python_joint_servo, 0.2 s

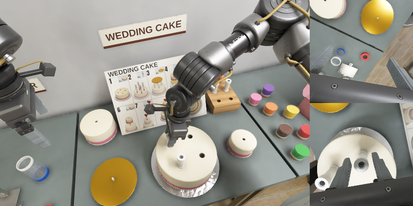R joints 114 12 -106 115 -61 10 128, 456 -29 162, 8 18 -98, 92 -40 0, 42. L joints 142 17 -143 81 -68 54 47, 569 280 353, 0 0 -100, -100 7 0, 110. Torso joints 724. Base. Camera 189 139 704, 60 -29 -75, -51 -86 -8
right.servo_j([1.986, 0.209, -1.842, 2.009, -1.070, 0.169, 2.239])
right.gripper.move(0.042)
left.servo_j([2.482, 0.290, -2.494, 1.409, -1.185, 0.937, 0.818])
left.gripper.move(0.110)
torso.move(0.724)
base.move(0.000, 0.000, 0.000)

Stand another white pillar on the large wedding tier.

right.servo_j([1.986, 0.210, -1.842, 2.006, -1.070, 0.171, 2.236])
left.servo_j([2.481, 0.290, -2.495, 1.407, -1.184, 0.937, 0.818])
